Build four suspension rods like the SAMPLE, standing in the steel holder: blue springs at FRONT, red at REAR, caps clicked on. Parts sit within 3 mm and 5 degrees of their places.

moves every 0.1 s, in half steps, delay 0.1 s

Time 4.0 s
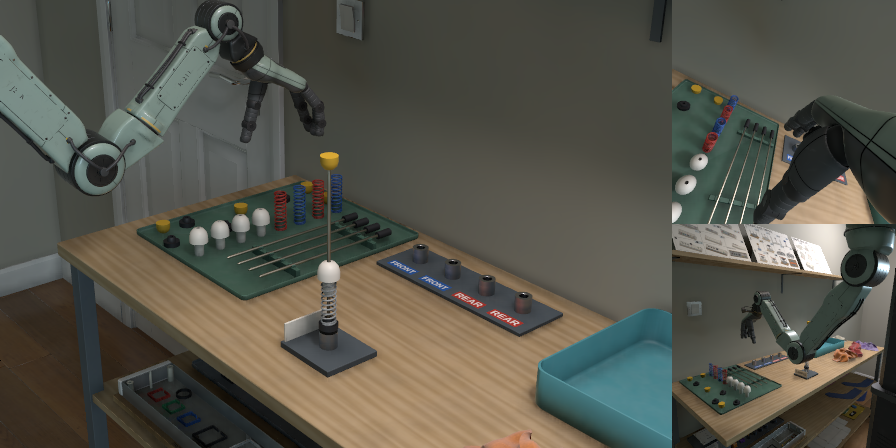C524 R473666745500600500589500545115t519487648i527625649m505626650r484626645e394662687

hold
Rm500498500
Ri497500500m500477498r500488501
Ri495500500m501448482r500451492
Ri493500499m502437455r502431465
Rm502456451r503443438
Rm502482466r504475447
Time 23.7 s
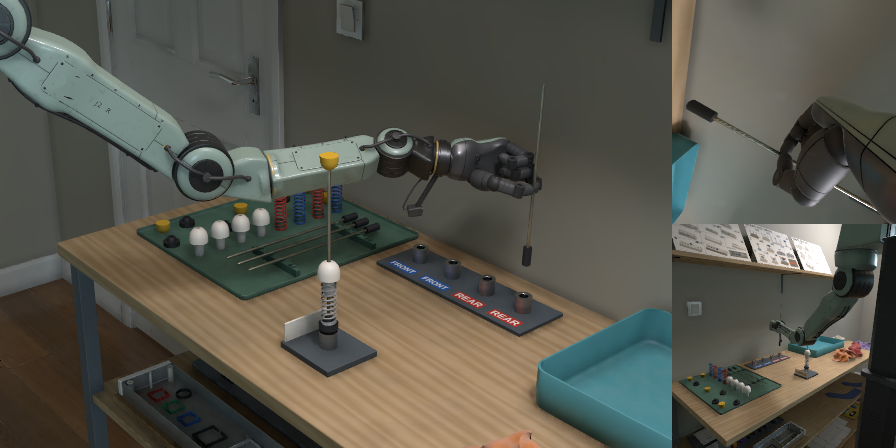C524 R589674685578515439562499579000t522547628i525563630m508554575r486552567e444657670

R500542500e500540500
R500536500e500540500
R500520500e500536500
hold
hold
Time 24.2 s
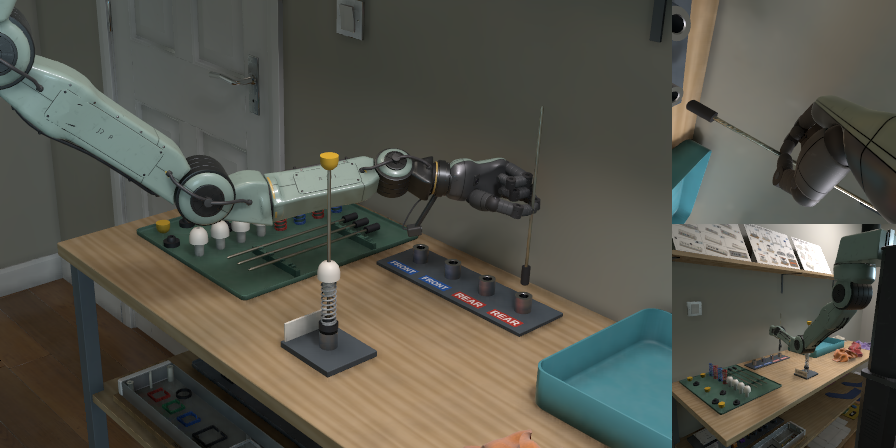C524 R589682685578515439562499579000t522547628i525563630m508554575r486552567e444668670

hold
hold
hold
R499502502499500497500
R497504501
R497504501498500496500
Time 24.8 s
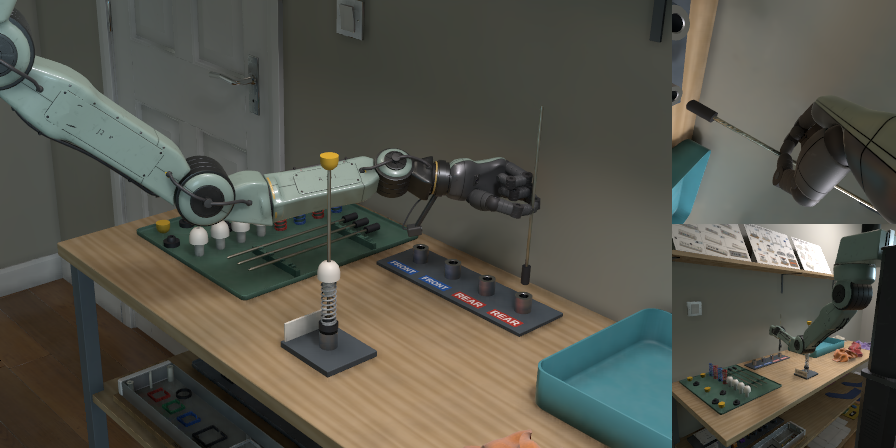C524 R589682685578514439562499579000t522547628i525563630m508554575r486552567e444668670

hold
hold
R499500502
hold
hold
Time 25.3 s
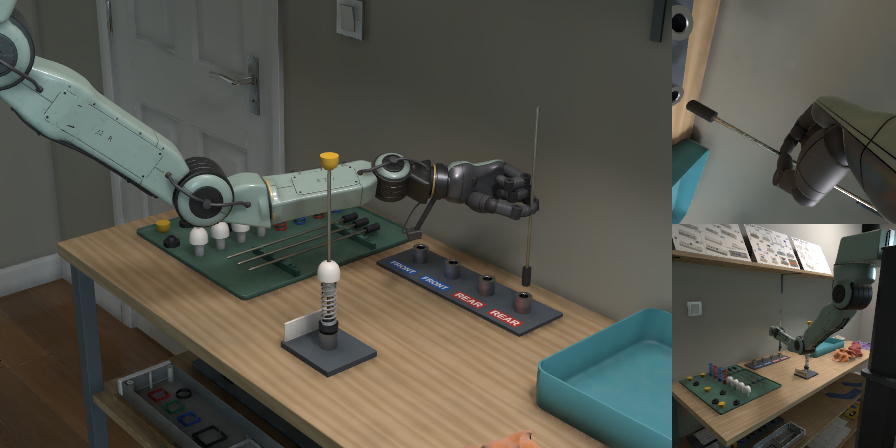C524 R588683685578512439562498579000t522547628i525563630m508554575r486552567e443669670

R498508499498500499500
R499518497
R501520498
R500516500
R498518499
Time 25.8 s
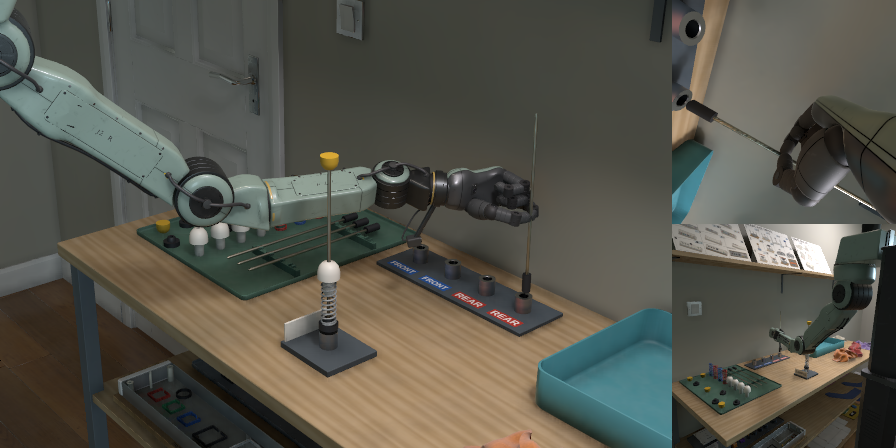C524 R588686685578511439562498579000t522547628i525563630m508554575r486552567e443668670

R500518500
R500514500
R500512500
R500508500
R500502500
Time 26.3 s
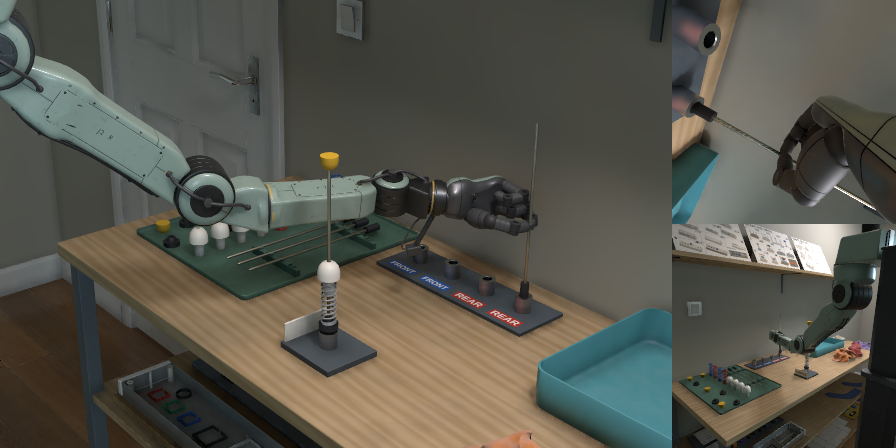C524 R588690685578511439562499579000t522547628i525563630m508554575r486552567e444668670

hold
hold
R500512500
R500522500
R500524500
R500518500
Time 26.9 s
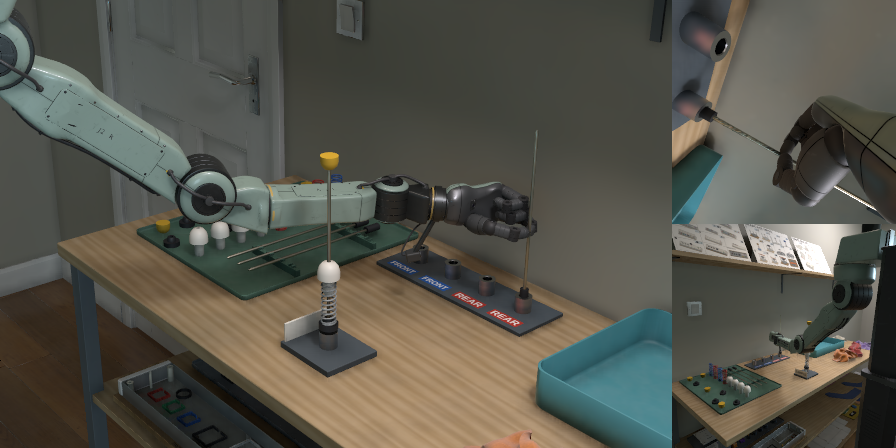C524 R588694685578511439562499579000t522547628i525563630m508554575r486552567e444667670

hold
hold
hold
R500504500
hold
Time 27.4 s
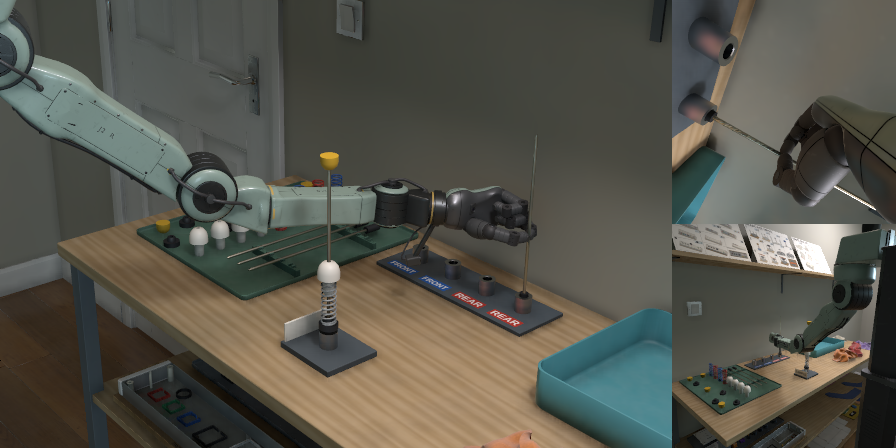C524 R588695685578511439562499579000t522547628i525563630m508554575r486552567e445666671

hold
Rt502513492i503487492
Rt501505498i501495498
Rt500499500i500501500
hold
Rt500499500
Rt501499500i500501500
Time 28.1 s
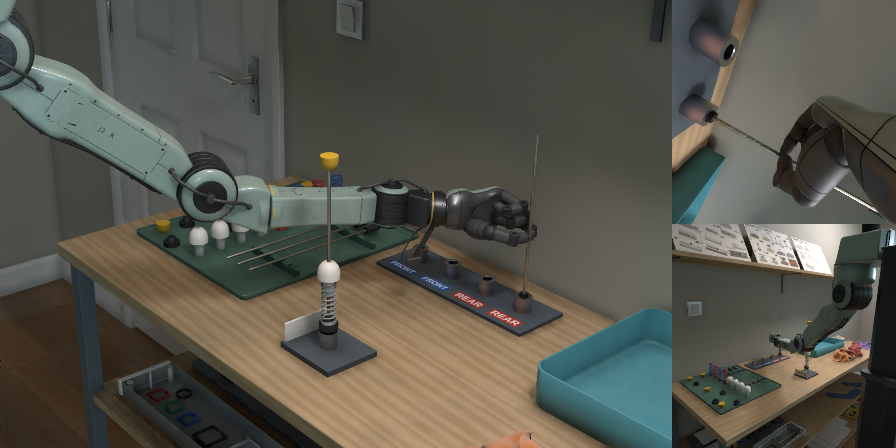C524 R588696685578511439562498579000t522546628i525564630m508554575r486552567e445666671

Rt500497500i499503500
Rt500493500i499509500m500499504r500498504
Rt500492500i499509500m500498508r500499506
Rt500495500m500498509r500499506
Rm500500508r501499506
